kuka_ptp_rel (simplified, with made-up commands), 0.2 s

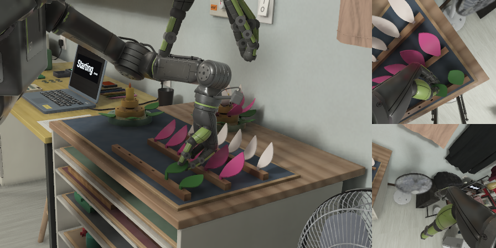R joints 80 79 -43 114 -98 93 -149, 422 -381 386, 0 -1 -100, 100 0 0, 96, tips 15 -12 123, 21 106 124, 4 106 125, -13 107 122, -28 104 102. L joints 56 16 -65 76 69 -96 82, 432 11 55, -68 -38 -63, -55 -31 78, 0, tips 15 -39 124, 24 -51 126, 7 -51 125, -10 -40 61, -21 -39 55. Torso joints 456. Base. Camera 334 -1085 493, 9 95 -29, 100 -8 4

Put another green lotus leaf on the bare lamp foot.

R: PTP_REL {A1 0.02, A2 0.06, A3 0.03, A4 0.09, A5 0.05, A6 0.02, A7 0.05}
L: PTP_REL {A1 0.83, A2 2.53, A3 2.77, A4 2.57, A5 3.61, A6 -3.40, A7 1.38}
L: SET_thumb({thumb_x 1.0, thumb_y -3.0, thumb_z -1.6})
L: SET_index({index_x 0.1, index_y 2.0, index_z -0.5})
L: SET_middle({middle_x -0.3, middle_y 1.9, middle_z -0.5})
L: SET_ring({ring_x 0.1, ring_y 0.1, ring_z -2.5})
L: SET_little({little_x 0.0, little_y -1.2, little_z -1.2})
